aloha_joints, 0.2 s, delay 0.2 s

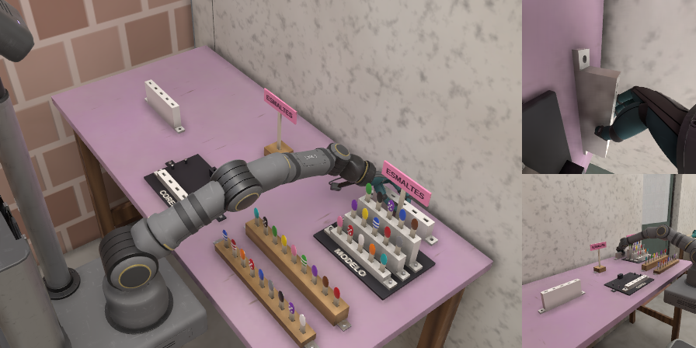R joints 13 61 22 55 -92 41 32, 723 -143 41, 10 -76 -64, 99 8 6, 22, tips 12 22 105, 18 57 105, 4 56 106. Torso joints 452. Base. Camera -174 -776 1046, 44 61 -66, 81 -59 0
[0.218, 1.057, 0.376, 0.960, -1.607, 0.724, 0.558, 0.27, 0.012, 0.022, 0.105, 0.018, 0.057, 0.105, 0.004, 0.056, 0.106, 0.452, 0.000, 0.000, 0.000]

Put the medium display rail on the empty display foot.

[0.217, 1.039, 0.379, 0.976, -1.601, 0.732, 0.558, 0.06, 0.014, 0.038, 0.101, 0.018, 0.049, 0.104, 0.003, 0.051, 0.104, 0.452, 0.000, 0.000, 0.000]
